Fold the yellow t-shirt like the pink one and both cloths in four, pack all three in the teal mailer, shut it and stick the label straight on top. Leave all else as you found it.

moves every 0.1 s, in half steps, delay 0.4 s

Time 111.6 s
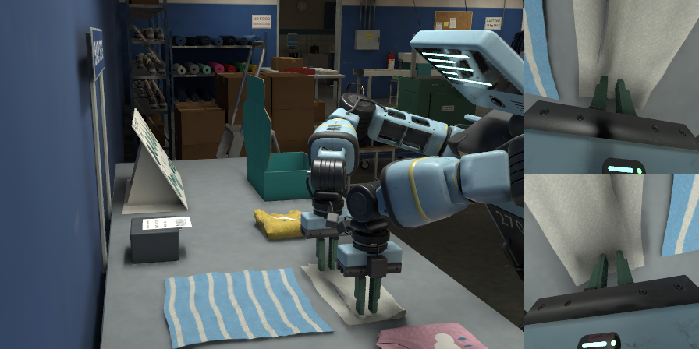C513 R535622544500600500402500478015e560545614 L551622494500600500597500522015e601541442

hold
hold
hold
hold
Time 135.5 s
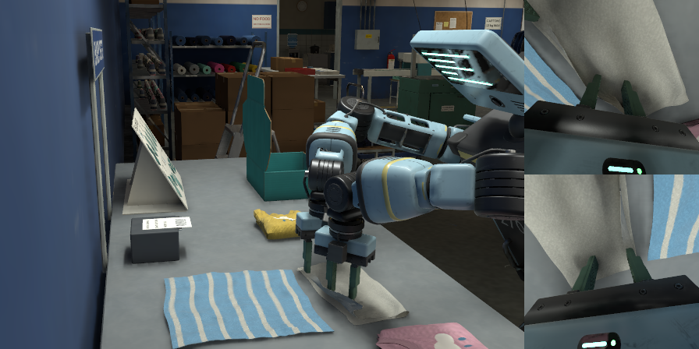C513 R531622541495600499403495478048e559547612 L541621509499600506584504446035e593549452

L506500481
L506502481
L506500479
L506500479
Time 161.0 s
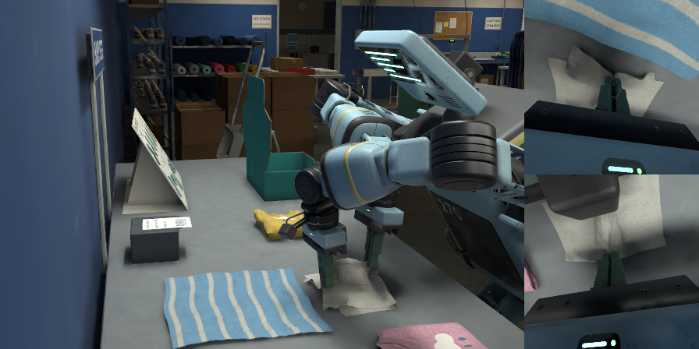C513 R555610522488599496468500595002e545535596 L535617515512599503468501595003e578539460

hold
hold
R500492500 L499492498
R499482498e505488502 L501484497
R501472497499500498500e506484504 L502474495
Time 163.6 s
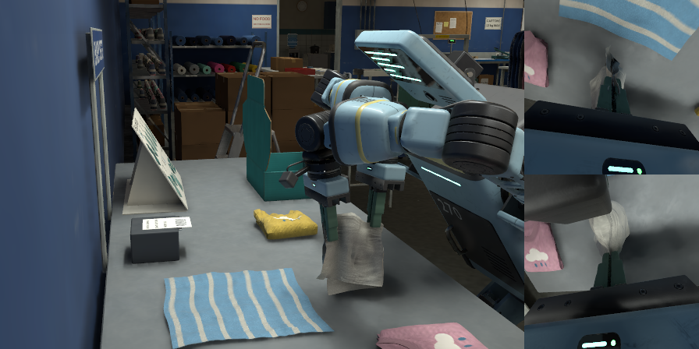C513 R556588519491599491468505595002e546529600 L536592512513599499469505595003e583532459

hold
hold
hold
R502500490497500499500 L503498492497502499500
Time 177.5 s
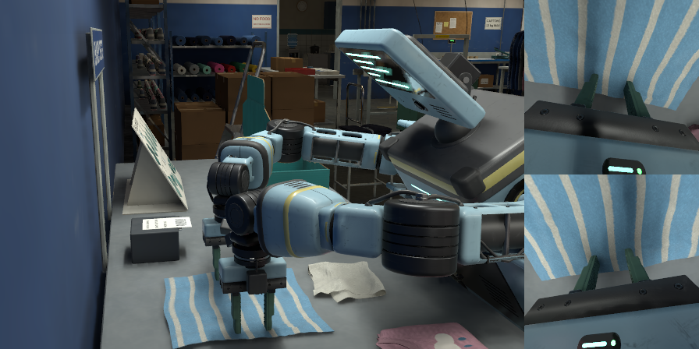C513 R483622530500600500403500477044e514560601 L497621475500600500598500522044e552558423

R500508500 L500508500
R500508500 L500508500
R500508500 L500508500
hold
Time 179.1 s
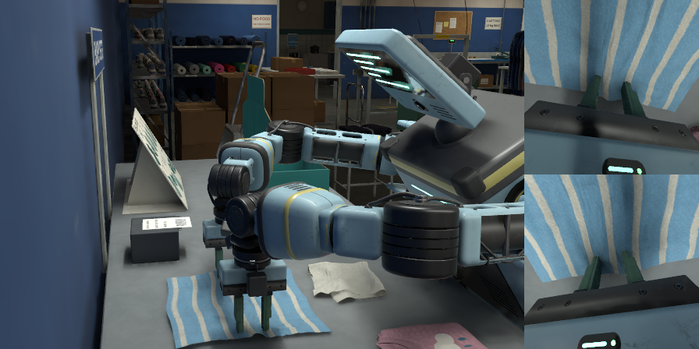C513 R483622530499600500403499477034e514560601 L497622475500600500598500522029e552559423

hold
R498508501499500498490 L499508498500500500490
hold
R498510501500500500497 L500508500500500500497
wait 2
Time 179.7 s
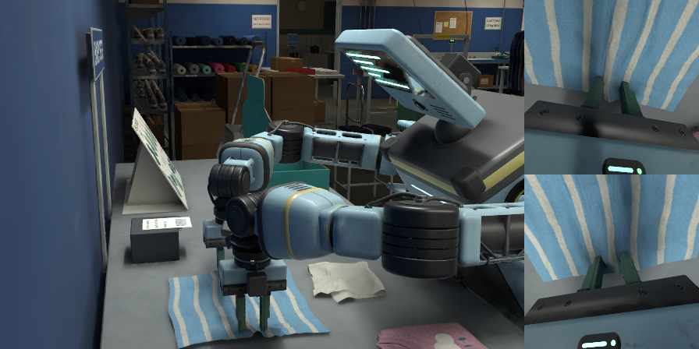C513 R483622530499600500403499477026e514560601 L497622475500600500598500522026e552559423

R500508500
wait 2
R500508500500500500492 L499508498499500498492
R500510500500500500492 L499508498499500498492
R498510501502500499495 L500508500500500500493
hold
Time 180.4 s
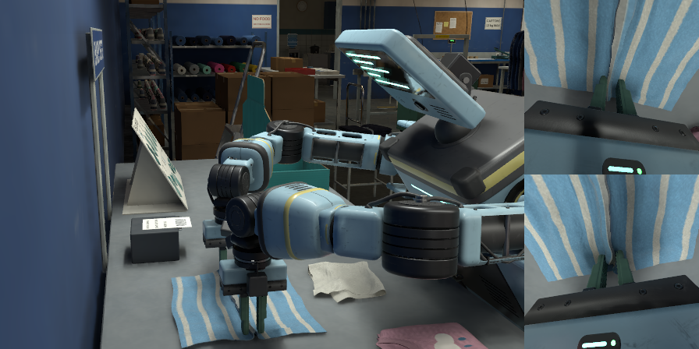C513 R483622530499600499403499477017e514560601 L497622475500600500598500522016e552559423

hold
R499508503
L502510499
hold
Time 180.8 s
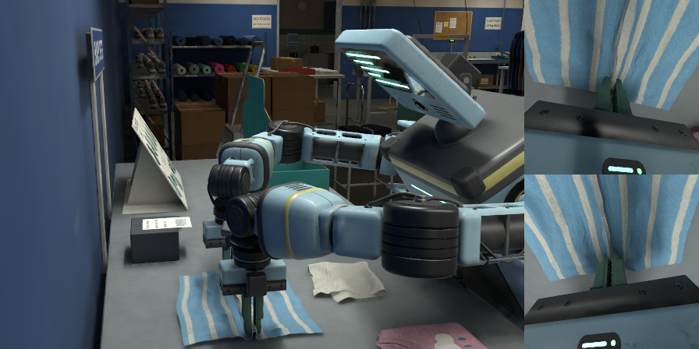C513 R483622530499600500403499477004e514560600 L497622475500600500598500522006e552559423

L500508500
R498510501499502498500
hold
R499510503500500500500
L502510499
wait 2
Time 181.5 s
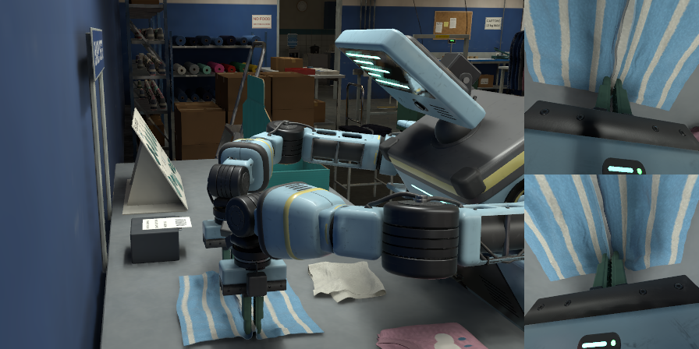C513 R483622530500600500402500478004e514560600 L497622475500600500598500522006e552559423

R498508501 L500508500
hold
R499510503
hold
L502510499
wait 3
L500508500
hold
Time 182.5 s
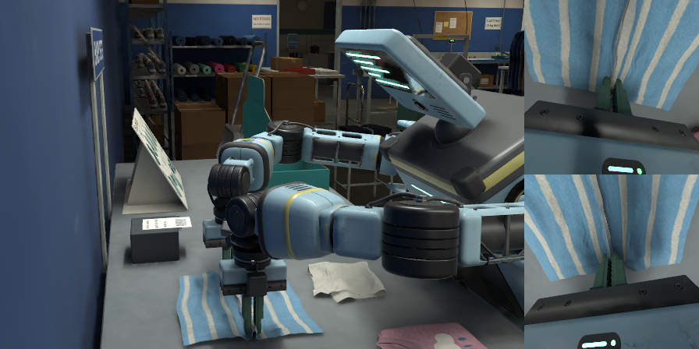C513 R483622530499600499403499477004e514560601 L497622475500600500598500522006e552559423

hold
L502510499
hold
hold
L500508500
hold
hold
L502510499
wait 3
L500508500
hold
hold
L502510499
hold
hold
L500508500
hold
hold
L502510499
hold
hold
L500508500
hold
hold
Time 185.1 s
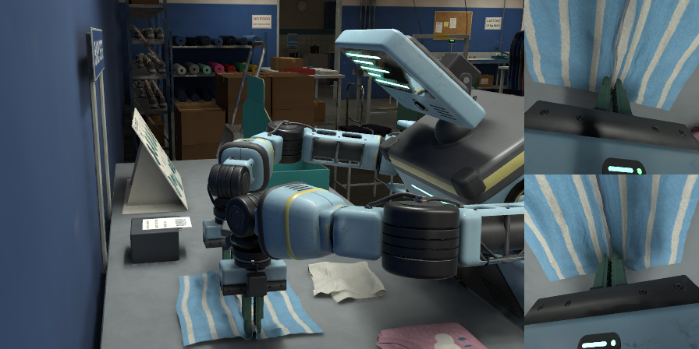C513 R483622530499600499403499477004e514560601 L497622475500600500598500522006e552559423

hold
L502510499
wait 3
R499500503 L500500500
R499488503502498499500 L500490500499498498500
R498474501 L500474500499496498495
R500462500499498498500 L502462499500496500500
R500456500499496498500 L500456500500496500500
R500454500 L500452500
R500452500502498499500 L500450500
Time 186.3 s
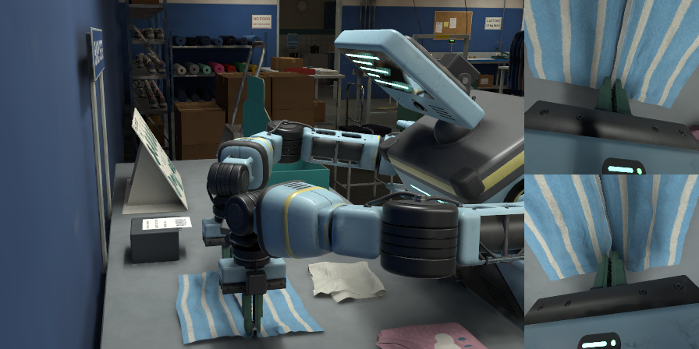C513 R482621531500600500403500477003e514560601 L497620475500600499597500523005e552558423

R498450501e505472496 L499450498500498500500
R498452501e505472496 L500452500
R500452500e505474496 L498452501
R497452499500498500500 L501452502500496500500
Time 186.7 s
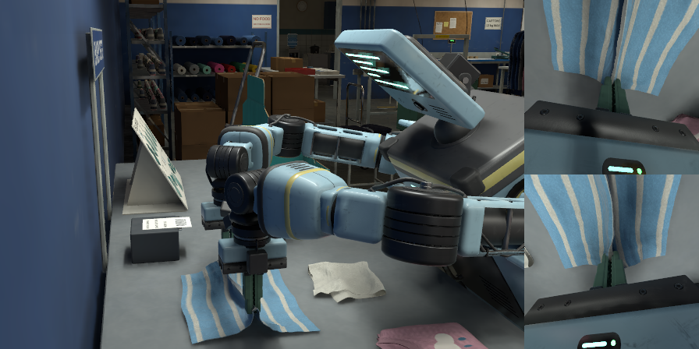C513 R483611531501600500403501475003e515556601 L497611475501600500597500525002e553554423

R495450498501494502500 L503452501500494500500
R492452497499492503500 L504452500498492501500
R490456494499490503500 L507454501499490503500
R485466492499486503500 L511464499499486503500
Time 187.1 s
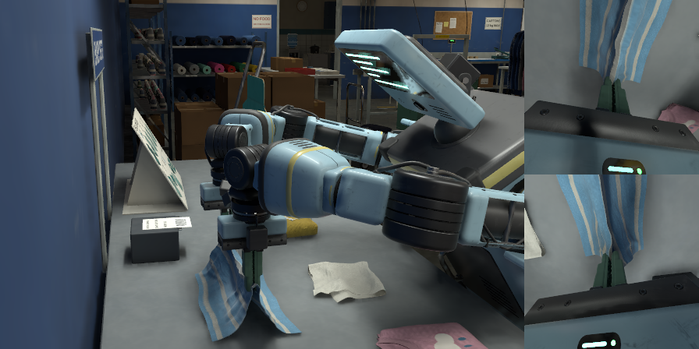C513 R482600530501600500403501474003e516551600 L497600475501600500597499526002e554549424

R480476486497482504500 L513478496497482504500
R479488479497480504500 L514490493498478505500e514480488
R478496473498478505500 L515496490498478505500e514484487
R475500468498478505500 L515498486498478505500
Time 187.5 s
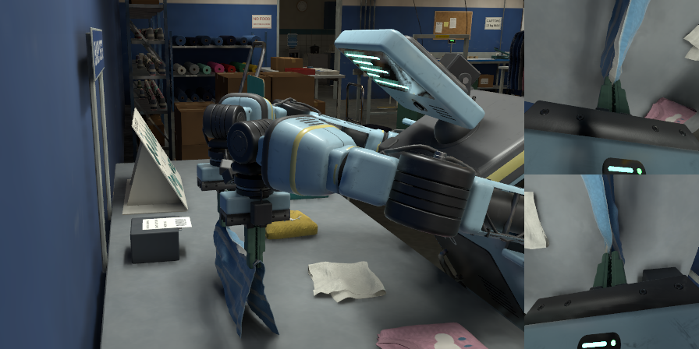C513 R480590530499600500405499468003e516546598 L498590475499600499595501532002e555544425

R474500461496478506500 L517498485495478504500
R474500457496478506500 L516498483495478504500
R474500457496478506500 L515498486496478506500
R477500458495478504500 L514500487496478506500
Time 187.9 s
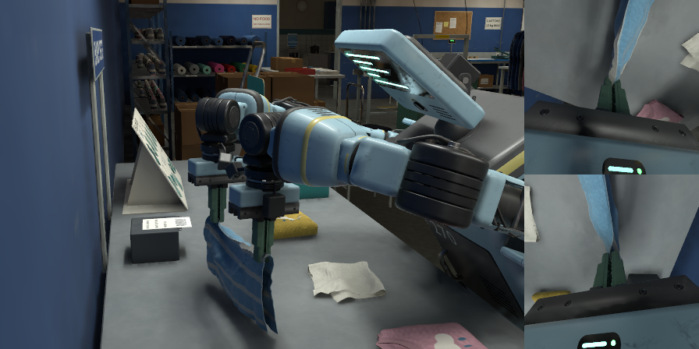C513 R476587525496600498412496454003e516546593 L502587474496600497588505547002e558540422

R478500460495478504500e506498462 L512500488495478504500
R479502461494478505500 L511500490495478504500
R479500461494478505500 L511500490495478504500
R480502459494478505500 L511500490495478504500
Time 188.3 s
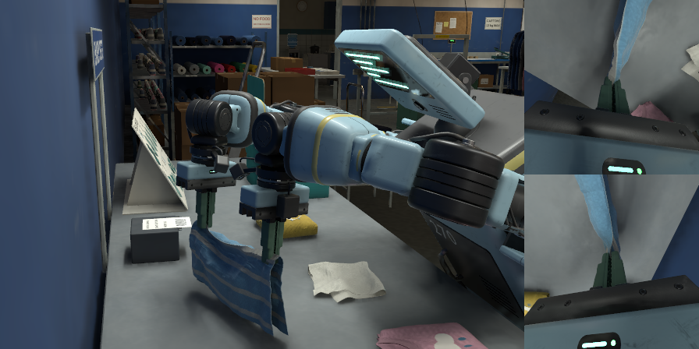C513 R470587516493600494421491440003e516547583 L505587470493599493579510561002e561539419

R481502456494478505500 L510502488495478504500
R482502460495480504500 L509502491494480505500
R485502465495482504500 L508502494495482503500
R490502471495486504500 L505500496496486502500
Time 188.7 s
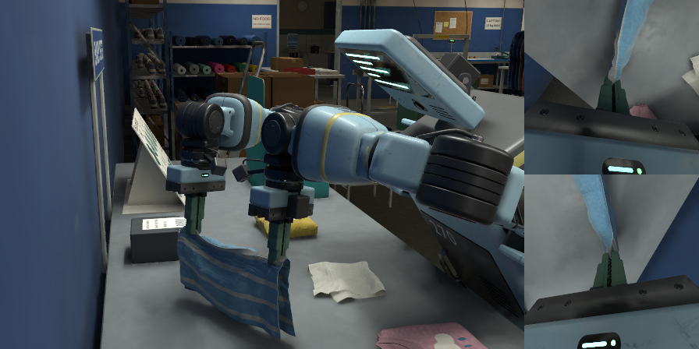C513 R465587507491599489432486428003e516547574 L507587468491599489567515572002e563537417

R491502478497490504500 L503500496497490504500
R494502487499494503500 L502502499499494503500
hold
L500500500
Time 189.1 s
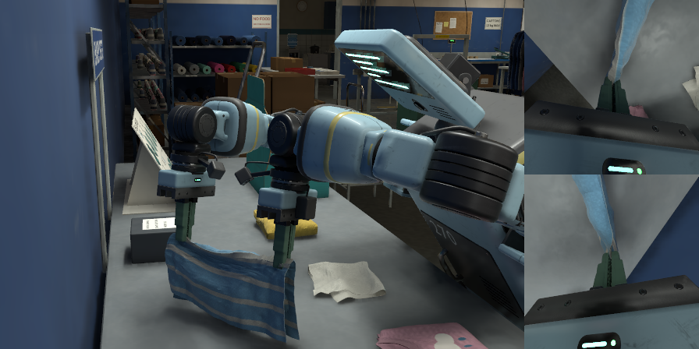C513 R462588499490598484444481419003e518549564 L509588466490598483556519581002e564536417

hold
hold
hold
R503504505498500501500 L503506505498500501500
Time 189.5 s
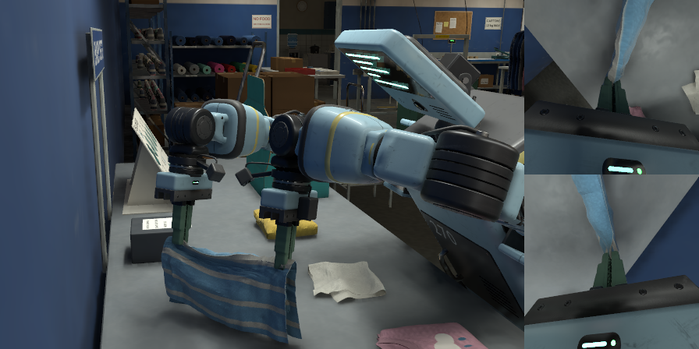C513 R461588496489598483448480417003e519550560 L510588466489598482552521583002e564536416

R508510512496500502500 L507514510496500502500
R511516519495500503500 L511520517495500503500
R515520522493500504500 L514522520494498505500e493496512
R517524525491500504500 L517526525492500506500e491492518
R519526529491500504500 L519526529494500505500
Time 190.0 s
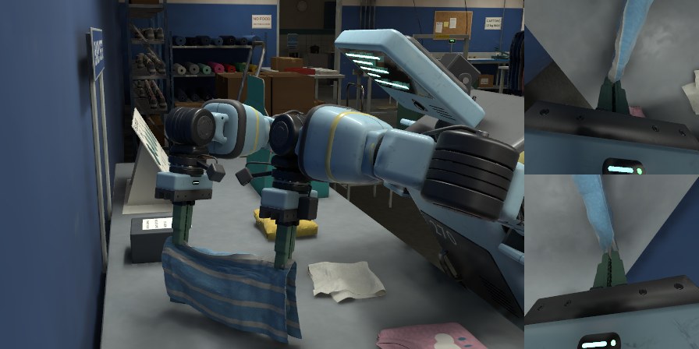C513 R461588497489598483448479417003e519550562 L510588466489598482552521583002e564536417

R519526531491500504500e492508571 L519526531493500504500
R519524531491500504500 L519526529493500504500
R519522531493500504500 L519526531494500505500
R520524532493500504500 L520526532494500505500
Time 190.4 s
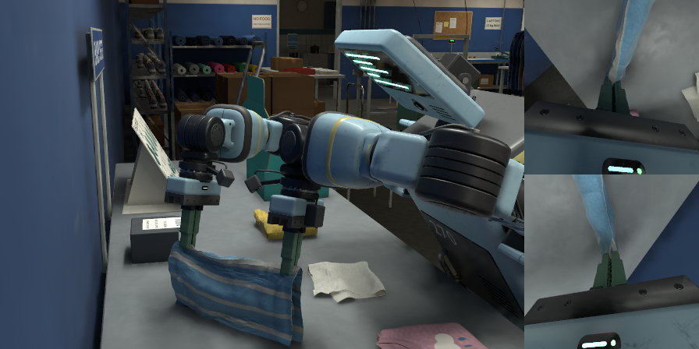C513 R464593501486597478448474418003e515552576 L513593471486596477551527581002e562535419

R521526530493500504500 L519524531491500504500
R519526531492500506500 L519526531491500504500
R519526529492500506500 L519528529492500506500
R519528529491500504500 L519528529492500506500
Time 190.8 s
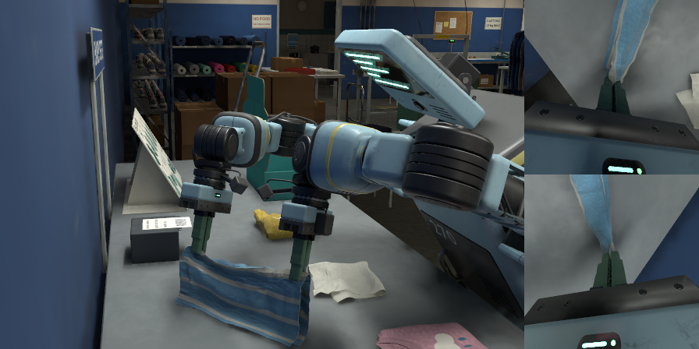C513 R469598508483594472449467420003e514555591 L517599477483595472550533580002e559535424

R518528527491500504500 L518528527491500504500
R516528528491500504500 L518528527491500504500
R518530527491500504500 L518530527492500506500
R517530525492500506500 L515530526492500506500
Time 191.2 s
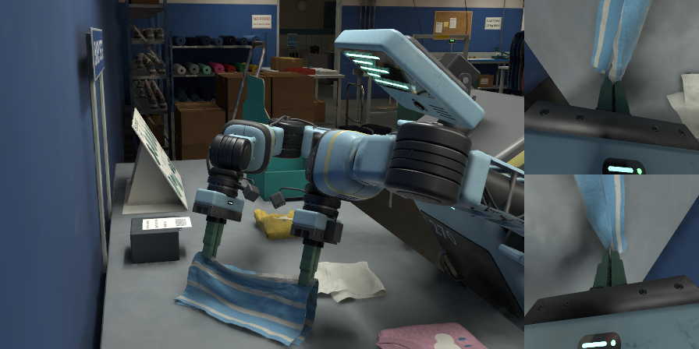C513 R473604515479592466451460423003e515559604 L521604484479592466549540578002e555536431

R515530522494500505500e514514538 L513530522491500504500e485504543
R511526519493500504500e513510531 L512528521493500504500
R510522515495500503500 L511520517495500504500
R508516512495500503500 L508516512495500504500
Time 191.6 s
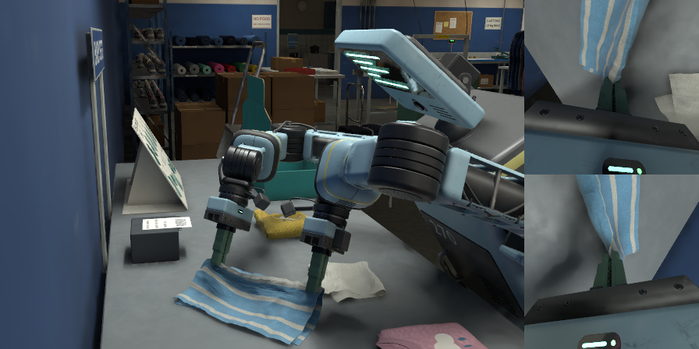C513 R477610521476588460452453426003e517564615 L525611490475589461547546575002e551537440

R505510506 L504510505
hold
hold
hold
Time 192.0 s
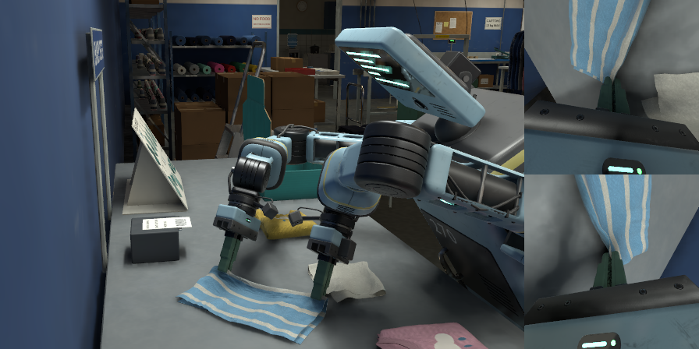C513 R479616525473586456454448428003e520566622 L527616494473585456545552572002e548538449

hold
hold
hold
hold
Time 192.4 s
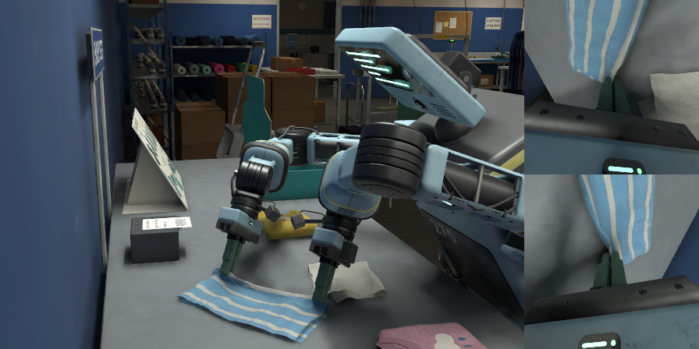C513 R480618526472585455454447429003e521567623 L528618495472585455545553572002e547539450

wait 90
R500500500500500500523 L500500500500500500524
hold
hold
hold
hold
hold
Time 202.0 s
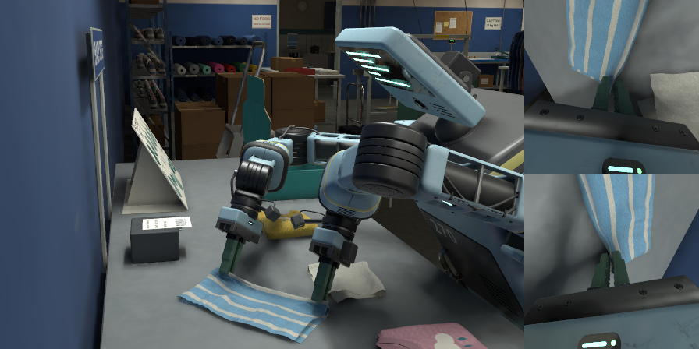C513 R480618526472585455454447429015e521567623 L528618495472585455545553572017e547539450

R500496504 L502496504
R503486512503498501500 L508488512502500499500
R509476518505500497500 L511476519505500497500
R514466520510502493500 L512466521511498495500
R515460517515506490500 L508460512516494492500
R512456512521510483500 L504456498522488489500
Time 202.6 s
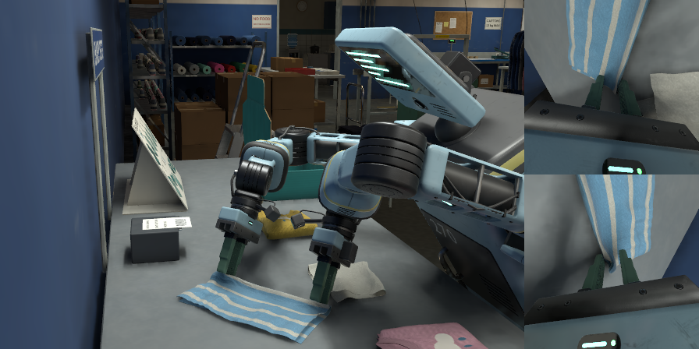C513 R480617526472585455454447429026e521567624 L528617495472585455545553572026e547539450

R511456508523514480500 L498456487528484489500
R510460506523514480500 L493460481530484490500
R510466506522516480500 L489468478526482489500
R512476505516520483500e494470470 L488476479522478491500
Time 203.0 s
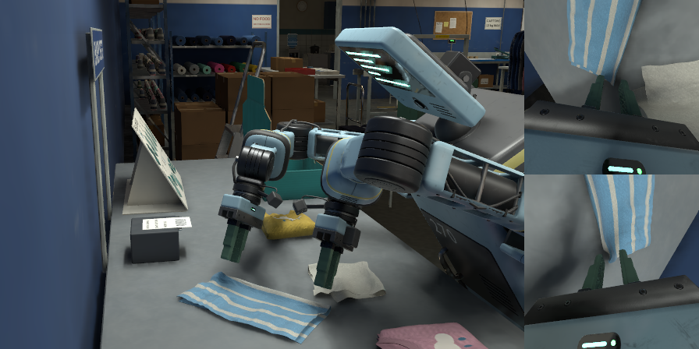C513 R483610530475589461451454426026e521563624 L530610499476589461545546576026e549536448

R512484503509526487500e498474477 L485482478519474493500
R514488502505530491500 L483484475513470496500e517504467
R518488500501532493500 L481486474512468497500
R521486497499534494500 L476484474510468497500
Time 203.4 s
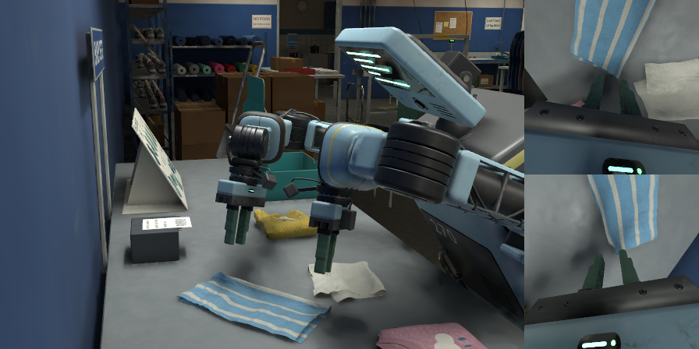C513 R485601531486597479437475426026e519555616 L529602495487597478538525589026e553536434

R522494494499534494500 L473490471510466497500
R521492492499532494500 L470490470510466497500
R522492491501532493500 L468492471510468497500
R523494489501534493500 L467492474510468497500
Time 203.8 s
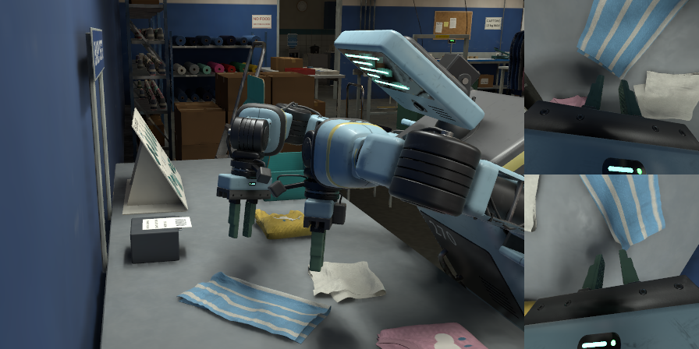C513 R488598532490598485421483441026e519550613 L526598490494599488518513597026e557538426

R521496488499534494500 L466494476510466497500
R517496485499532494500 L465496479510468497500
R513498485499532494500 L465498484510468497500
R509500482500534496500 L465498488507466496500
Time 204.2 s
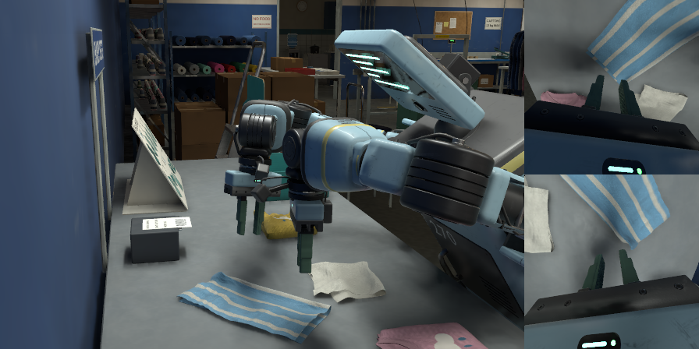C513 R493596530491599488408487463026e519548611 L519596484499600495494505600026e559539421

R507502479500534496500e498488477 L466500494505466497500
R508504476497534495500e498488479 L465504502503466496500
R508508471497534495500 L465510506502466495500
R507512468498534496500 L463514511500466496500
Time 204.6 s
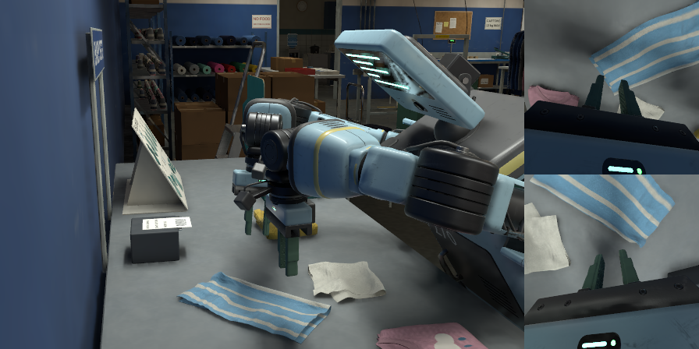C513 R497595527493599489401491487026e518547608 L512594479502600503469498595026e560542419

R507514463498534496500 L461516517501466497500
R507516461498534496500 L461520521501466497500
R509518460498532496500 L463522525500468496500
R510520462498530496500 L464520527500470496500e480506541
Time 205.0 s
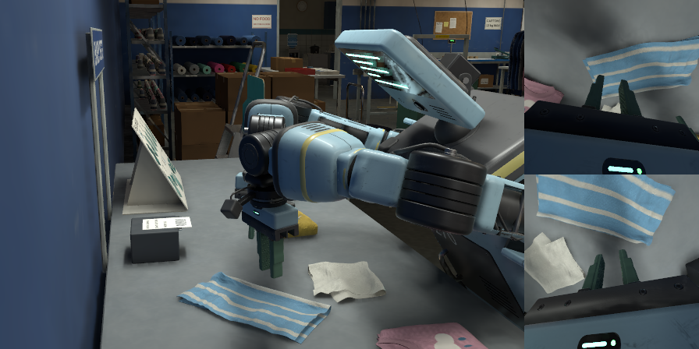C513 R499596522494599490401495514026e517545603 L504595479504600507445497584026e557543422

R507518465496526497500 L468520527501474497500
R506514472497520499500 L476516523502478499500
R504510480499514498500 L483512515500486500500
L492504506500494500500
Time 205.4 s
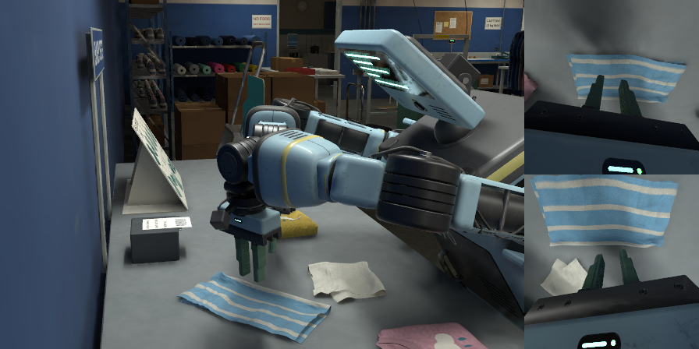C513 R500600513493599490408498538026e516546595 L496599484506599508426499567026e552545430

L498502501
hold
L500500500500500500500
R500506500500500500538 L498506501500500500538
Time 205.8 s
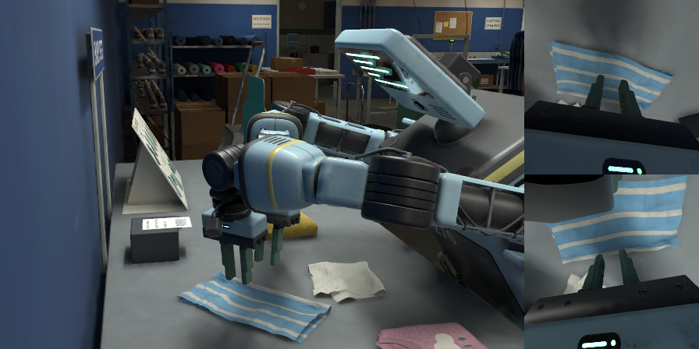C513 R502603507494599490415500553026e516547589 L490603488507599510416500554026e548547437

R498522501 L498522501
R496534502e498508501 L497534504
R496540502 L497540504
R498540501498500501500 L497540504
